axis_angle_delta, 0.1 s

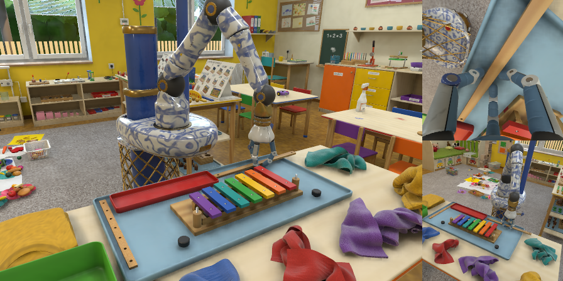R 429 125 24, -2 1 -100, 98 -21 -2, 29, tips 0 -26 147, 16 12 146, -18 12 145. Base. Camera 1041 -669 466, -70 63 -34, 67 74 1

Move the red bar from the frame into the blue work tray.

gripper: 4.1; thumb: 0.0 -0.4 -0.1; index: 0.7 0.3 0.1; middle: -0.6 0.2 0.1
base: 0.0 0.0 0.0
